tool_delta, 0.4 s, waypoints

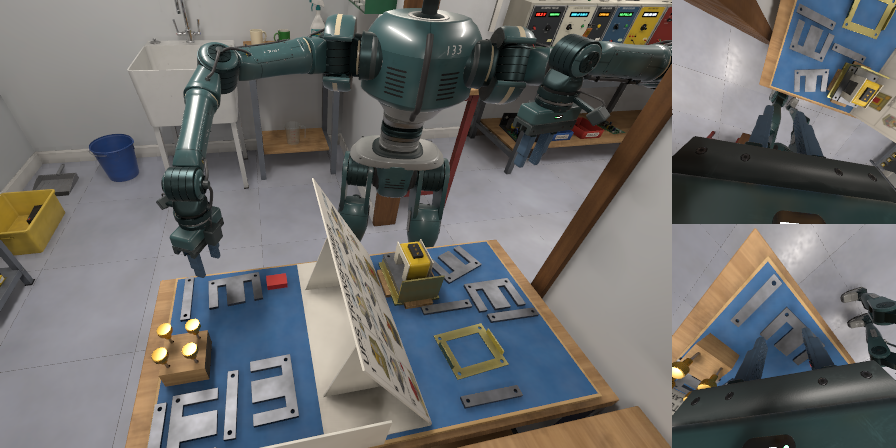R -261 588 524, 0 100 -1, 28 1 96, 50. L 428 381 658, 1 100 0, -95 0 -31, 30. Base. Camera 693, 3 66 75, 100 -4 0

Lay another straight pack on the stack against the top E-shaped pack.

R500500500 B510457623
